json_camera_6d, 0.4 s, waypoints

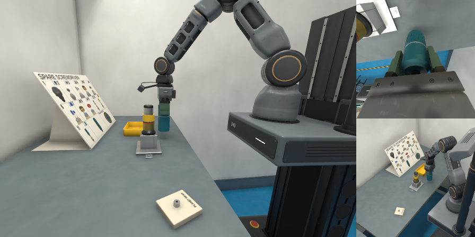R -62 -34 716, -4 97 23, -18 -23 96, 51. Base. Camera 259, 4 -97 -23
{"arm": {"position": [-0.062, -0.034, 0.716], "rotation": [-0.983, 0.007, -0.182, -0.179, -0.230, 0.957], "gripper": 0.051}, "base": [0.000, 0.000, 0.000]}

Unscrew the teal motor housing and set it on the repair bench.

{"arm": {"position": [-0.064, -0.004, 0.725], "rotation": [-0.999, -0.027, -0.034, -0.027, -0.226, 0.974], "gripper": 0.041}, "base": [0.000, 0.000, -0.001]}
